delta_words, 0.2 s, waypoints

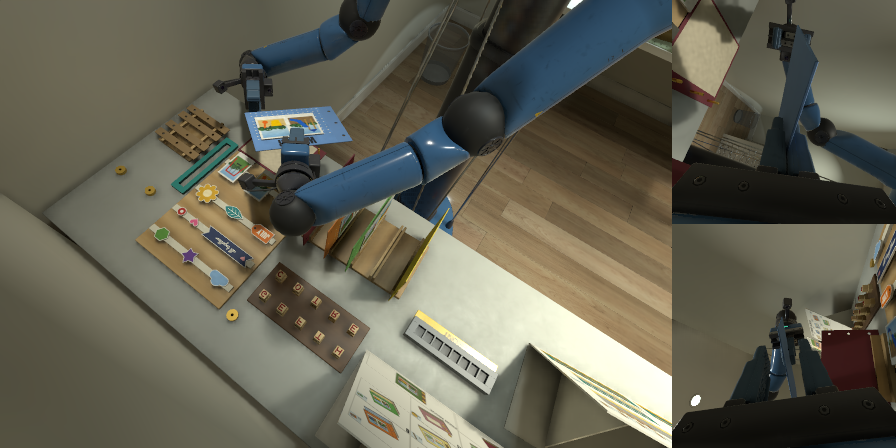R -141 597 601, 15 -28 -95, -1 96 -29, 36. L -37 558 485, -2 27 96, 2 -96 28, 6. Base. Camera 788, 7 89 46, 100 -8 0

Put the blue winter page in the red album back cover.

R right 5 up 10 near 20 tipaway 0 L right 0 close 6 B500500500
